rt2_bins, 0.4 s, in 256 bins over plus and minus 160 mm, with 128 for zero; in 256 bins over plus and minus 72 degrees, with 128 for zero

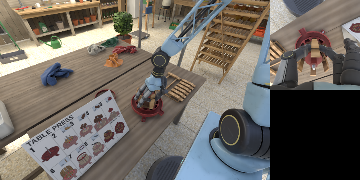R 460 -93 179, 0 5 -100, 54 84 4, 23, tips 0 -24 175, 30 100 174, 0 22 177, -30 101 174. Camera 219 372 744, 46 -55 -70, -76 -65 2

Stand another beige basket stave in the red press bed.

0 128 128 126 128 129 127 241 128 128 128 128 125 129 128 128 128 128 127 128
